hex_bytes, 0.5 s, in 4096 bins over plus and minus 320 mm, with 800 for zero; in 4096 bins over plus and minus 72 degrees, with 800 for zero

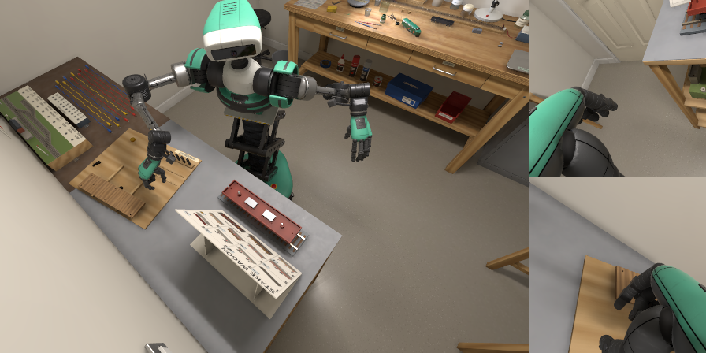R -497 865 545, 0 100 -1, -74 -1 -67, 21, tips 15 22 124, 15 72 125, 6 43 74, -10 40 66, -21 39 59. L 305 797 649, 0 100 0, -11 -1 99, 96, tips 15 12 123, 21 -106 124, 4 -106 125, -13 -107 122, -28 -104 102. Base. Camera 1826, -5 84 55, 100 5 0

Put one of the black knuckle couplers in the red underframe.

6E78AC8037F4792631C8C800800800800800800800800800800800800800800800800800800800800800000800800800800800800800800800800800800800800800801802801
